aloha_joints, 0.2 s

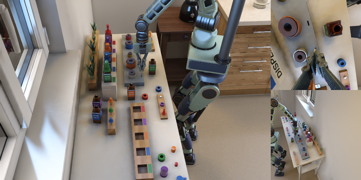R joints -73 28 -47 128 34 37 73, 344 195 95, 0 0 -100, -96 -30 0, 2. Torso joints 403. Base. Camera 106 1361 1067, 16 -70 -69, -97 -23 0
[-1.270, 0.486, -0.823, 2.234, 0.601, 0.653, 1.281, 0.01, 0.403, 0.000, 0.000, 0.000]

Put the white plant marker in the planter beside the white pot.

[-1.260, 0.503, -0.813, 2.236, 0.627, 0.642, 1.258, 0.00, 0.404, 0.000, 0.000, 0.000]
